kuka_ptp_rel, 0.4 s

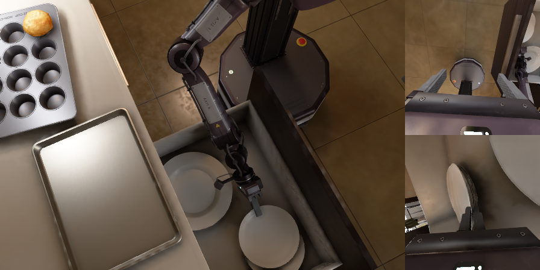R joints 6 55 -45 75 10 -7 -25, 557 -427 51, 83 0 -56, -56 0 -83, 5. L joints 160 -10 -142 77 -25 79 -166, 482 -40 591, 0 0 -100, 0 -100 0, 110. Torso joints 567. Camera 644 -656 1321, -30 13 -94, 43 90 -1

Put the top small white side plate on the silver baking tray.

R: PTP_REL {A1 -6.26, A2 6.89, A3 2.74, A4 10.51, A5 7.20, A6 -2.32, A7 1.70}
R: GRIP(0.0)
L: PTP_REL {A1 0.12, A2 0.15, A3 0.04, A4 0.23, A5 -0.02, A6 -0.10, A7 -0.01}
